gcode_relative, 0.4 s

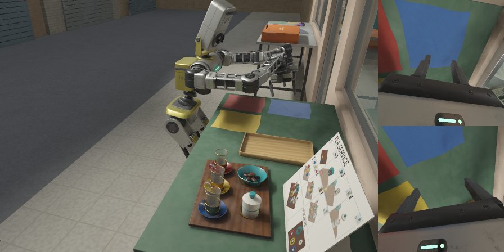R 500 28 159, 26 -3 -97, 96 -10 26, 110. L 520 217 159, 25 -3 -97, 96 -10 25, 50. Base. Camera 566 -1637 755, -32 83 -45, 93 36 0

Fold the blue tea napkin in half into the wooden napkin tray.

M100 (base) 4.8 -0.5 2.3
